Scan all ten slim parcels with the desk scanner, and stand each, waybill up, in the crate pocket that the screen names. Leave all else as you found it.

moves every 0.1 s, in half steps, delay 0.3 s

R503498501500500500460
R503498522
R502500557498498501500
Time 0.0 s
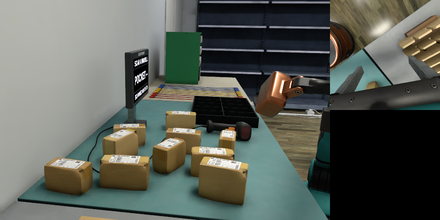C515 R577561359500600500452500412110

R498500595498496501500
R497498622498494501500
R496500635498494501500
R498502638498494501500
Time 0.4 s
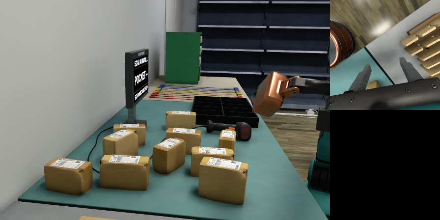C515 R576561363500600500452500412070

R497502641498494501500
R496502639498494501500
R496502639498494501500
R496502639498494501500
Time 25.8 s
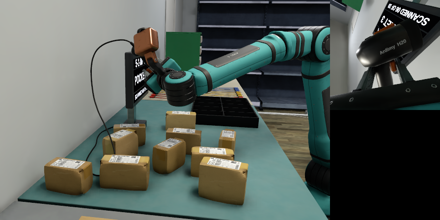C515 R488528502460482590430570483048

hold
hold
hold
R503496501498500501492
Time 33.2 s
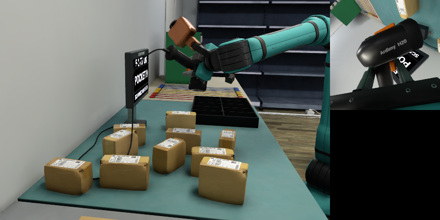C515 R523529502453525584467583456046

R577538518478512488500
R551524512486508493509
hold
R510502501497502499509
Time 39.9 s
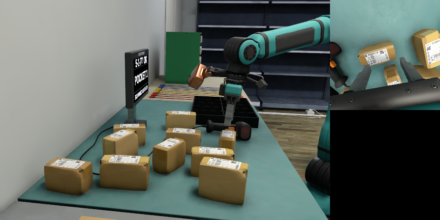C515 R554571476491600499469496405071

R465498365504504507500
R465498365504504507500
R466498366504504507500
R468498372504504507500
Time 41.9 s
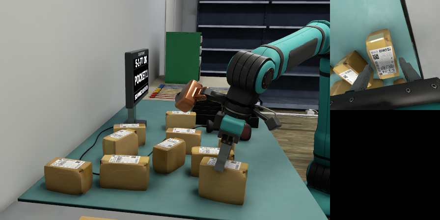C515 R537578413481598508464500407067

hold
R503502501
R503498501500500500496
hold
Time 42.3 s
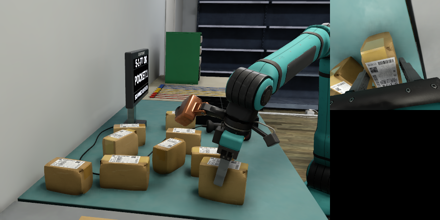C515 R537588412481598508463500407067

R503498501501500502496
hold
R503496501498500501496
hold
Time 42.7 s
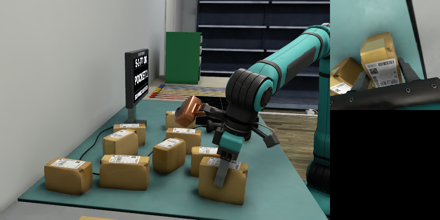C515 R537588413481598508463500407063

R501496502500500500496
hold
R503496501500500500496
hold
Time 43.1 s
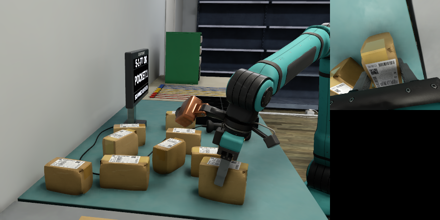C515 R537588413481598507463500407057

R503496501
hold
hold
hold
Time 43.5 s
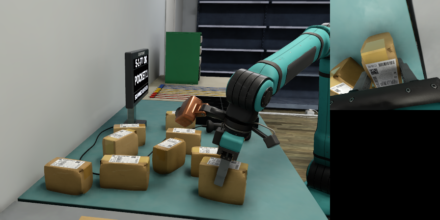C515 R537588413481598507463500407056

hold
hold
R503494501
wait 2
R503462505
R504426514
R506394534
R510384558
R511396586500498500500
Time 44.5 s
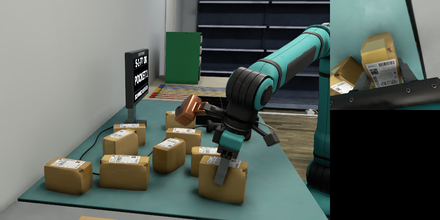C515 R537586413481598507463500407056

R515416610500496500500
R515444627
R516464636501496502500
R516482640501496502500
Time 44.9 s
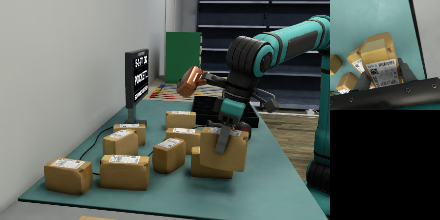C515 R538570421481598507464500407056

R517490642503496501500
R519494644502496499500
R519496644502496499500
R519496644501496502500
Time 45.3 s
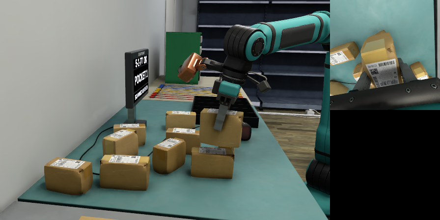C515 R540563445480598506466499406056

R519496644501496502500
R519496644501496502500
R517496642500496500500
R517496642500496500500
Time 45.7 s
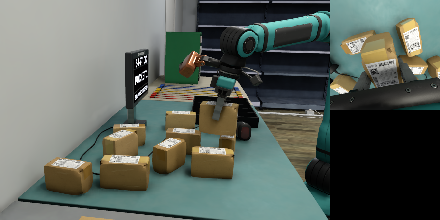C515 R543563469481598506469500405056

R517496642501496502500
R517496645503496501500
R517496645503496501500
R517496645503496501500
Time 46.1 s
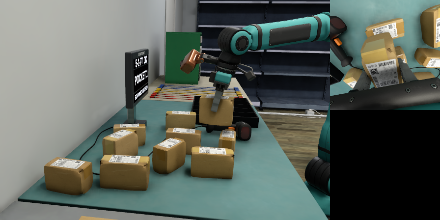C515 R545563492481598505471499404056

R517496645501496502500
R519496644500494500500
R517496645
R516496643502496499500
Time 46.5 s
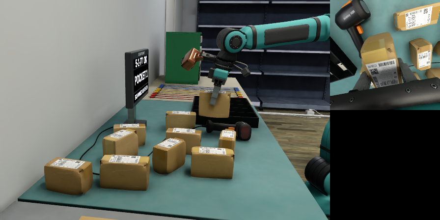C515 R547563516480598505474500404056

R516496643503496501500
R516496643503496501500
R516496643501496502500
R517496645501496502500
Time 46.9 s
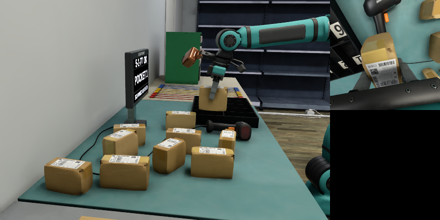C515 R550563540480598504476499403056

R517496645502496499500
R517496645502496499500
R514498644502496499500
R514498644503496501500
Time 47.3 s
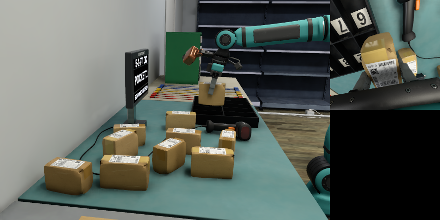C515 R552563561479598504479499402056

R516496643503496501500
R516496643503496501500
R516496643500496500500
R515500646500496500500
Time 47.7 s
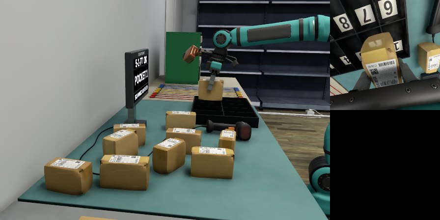C515 R555563587480598503481500402056

R514504644500496500500
R514512637502496499500
R512522624502496499500
R510534594
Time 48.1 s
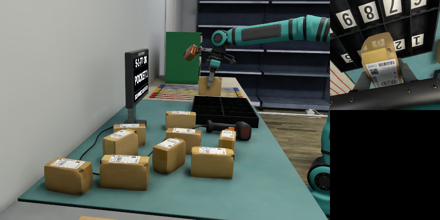C515 R557563611479598503484499401056

R506542563
R503532534
hold
hold
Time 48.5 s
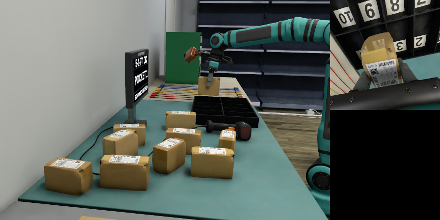C515 R559567631480598502486499401056

hold
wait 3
R499498496
hold
hold
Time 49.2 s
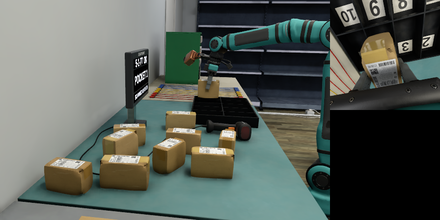C515 R559571634480598503486500401056

hold
hold
R502524499
R503550498
R503572498
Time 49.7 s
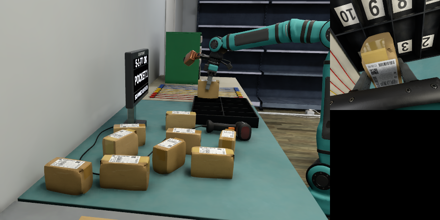C515 R559571633480598503486500401056

R505572497
R505558497
R505544497
R503526498
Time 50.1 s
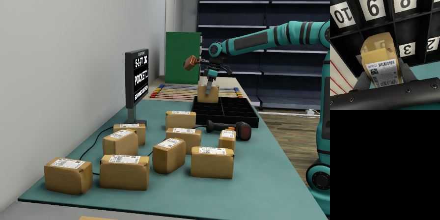C515 R559578633480598503486500401056

R503512498500500500510
R502502499501500502509
hold
hold
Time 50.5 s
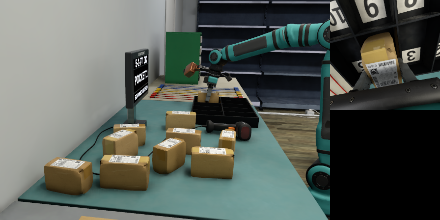C515 R560587633480598503486500401056

hold
hold
R501456497
R501416494500498500505
R498388472500496500500
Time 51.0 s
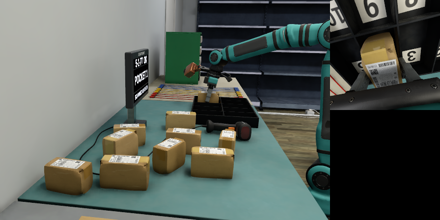C515 R560587633479598503486500401065

R498392443500492500500
R494422408500486500500
R491454379500480500500
R488480362500478500500
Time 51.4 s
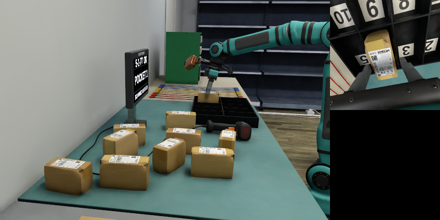C515 R559575631479598503487500401070

R486492356500476500500
R483498355500476500500
R479498356498476501500
R474500356497476499500
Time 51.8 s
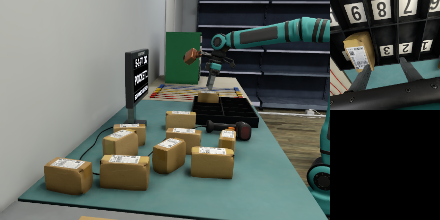C515 R558567615479598501496501400070

R468498358497476499500
R464500358497476499500
R459500359498476501500
R455500360498474501500
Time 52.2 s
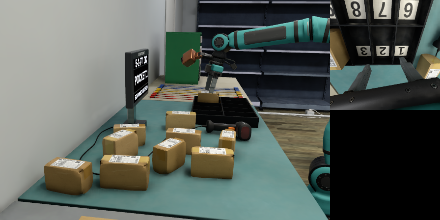C515 R554567588479598498511501401070

R451498362498474501500
R446498365498474501500
R440498367498474501500
R435500370498474501500
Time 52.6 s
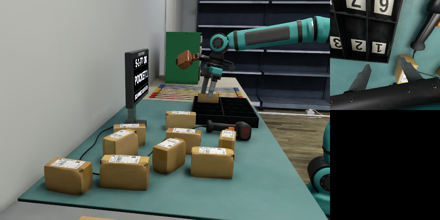C515 R547567565480598495525501403070

R431500371497474499500
R428500373497476499500
R423500376498476501500
R419500381498476501500
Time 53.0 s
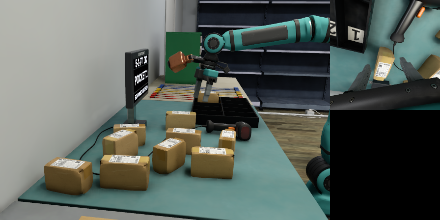C515 R537567543481598493539501408070

R415500383498476501500
R412500386498476501500
R409498388498474501500
R404498391498474501500
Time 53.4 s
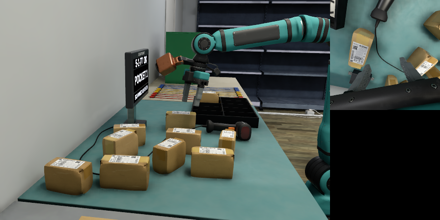C515 R525567523482598490552501415070

R400498396498476501500
R398500400498476501500
R397500403498478501500
R395498404500478500500
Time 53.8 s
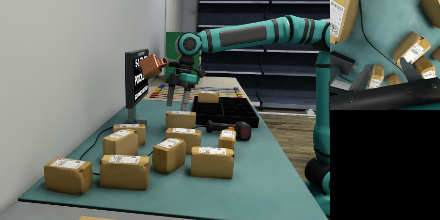C515 R509567505484598487564500423070

R395498407500478500500
R394498405498476501500
R396500408498476501500
R400502410498478501500
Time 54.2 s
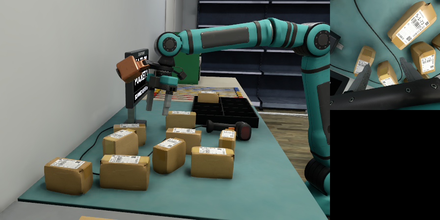C515 R492567488486598486573500432070

R410508418498480501500
R425514434498484501500
R445520450498488501500
R468514471
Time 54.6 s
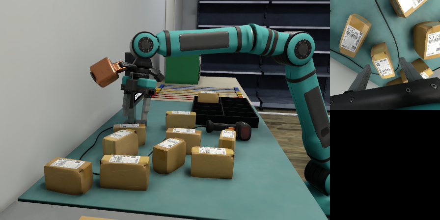C515 R474568473488598484582500442070

hold
R498500497500498500500
hold
hold
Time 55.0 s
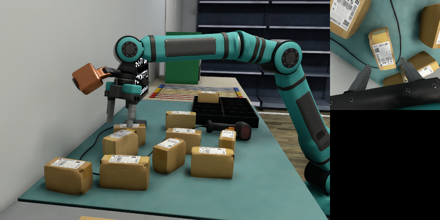C515 R465571465489598483585500448070

hold
hold
hold
R505494504
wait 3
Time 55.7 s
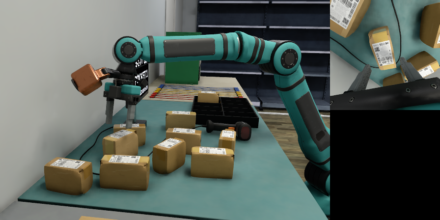C515 R465572464489598483586500448070

hold
R503524501500500500496
R504550502
R504570502500500500497
R504572502
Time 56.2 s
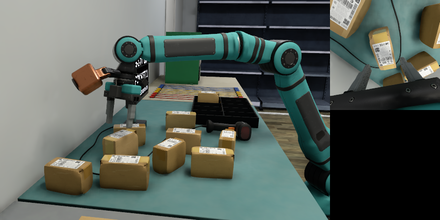C515 R465571465489598482586500448070

R504562502
R503548501
R503528501
hold
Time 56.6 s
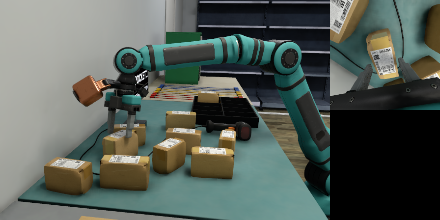C515 R465581465490598483586500448063

hold
R503498501500502500496
hold
R501498502500500500496
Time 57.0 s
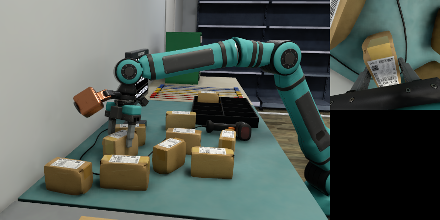C515 R465588465490598483586500448063

hold
R503496501498500501496
R503496501
R503496501500500500496
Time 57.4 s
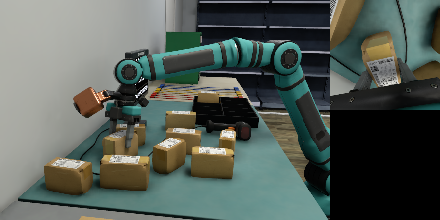C515 R465588465490598483585500448055

R503496501500500500500
hold
hold
R507460503
R513424508500502500500
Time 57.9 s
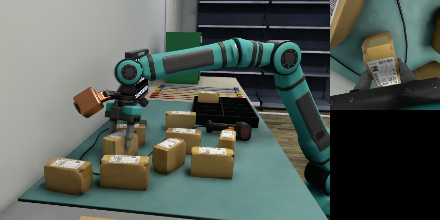C515 R465588465489598482585500448054

R528388520500506500500
R548378536500510500500
R570392555500516500500
R590412570501520502500
R605440579501522502500
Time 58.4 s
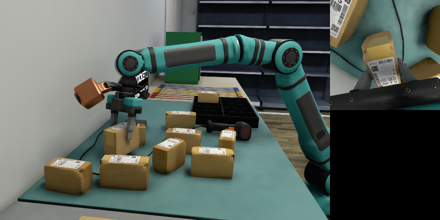C515 R466582465490598482585500448054

R614462585500524500500
R618480587500524500500
R617490590500526500500
R617494590500526500500
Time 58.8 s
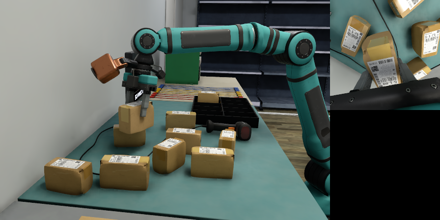C515 R479564476487598484579500439054

R616496596500526500500
R613496598500526500500
R611496602502526499500
R606496605502528499500
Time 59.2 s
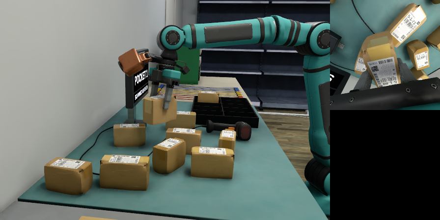C515 R498562491485598485569500428054

R604496609502528499500
R599496612502528499500
R595496617502528499500
R588496622502528499500
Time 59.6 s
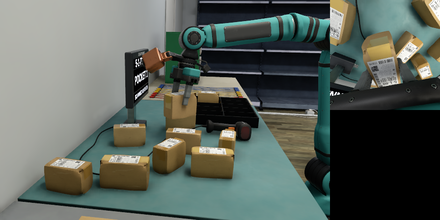C515 R516562508483598488557500418054

R581496626500528500500
R576496629500528500500
R571494633503528501500
R564496635503528501500
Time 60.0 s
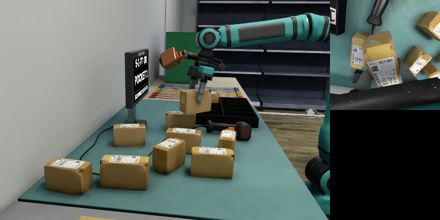C515 R532562527481598491543500410054

R559496639503528501500
R551496642502528499500
R546494642502528499500
R539496645502528499500
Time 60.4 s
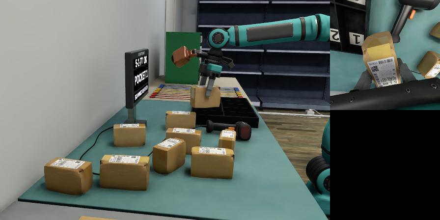C515 R544562548480598494528500404054

R534496645502528499500
R529496649502528499500
R522496649502526499500
R516496643502524499500
